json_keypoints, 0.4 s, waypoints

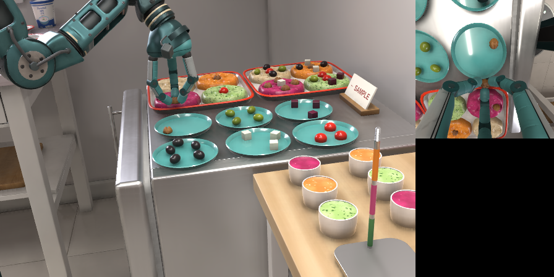R 394 209 906, 0 0 -100, -94 35 0, 14, tips 0 -15 152, 14 8 152, -13 8 152. Base. Camera 601 -752 1235, -14 90 -41, 99 11 -8
{"arm": {"points": [393.9, 209.4, 1026.0, 410.2, 203.3, 906.0, 378.0, 215.4, 905.9], "thumb": [0.0, -15.0, 152.4], "index": [14.2, 8.2, 152.3], "middle": [-13.1, 7.6, 152.2]}, "base": [0.0, 0.0, 0.000]}

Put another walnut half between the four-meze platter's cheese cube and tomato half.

{"arm": {"points": [407.1, 290.6, 1029.7, 417.0, 289.6, 909.7, 397.1, 291.6, 909.7], "thumb": [0.0, -12.1, 151.2], "index": [9.7, 5.5, 150.2], "middle": [-9.5, 4.8, 150.2]}}
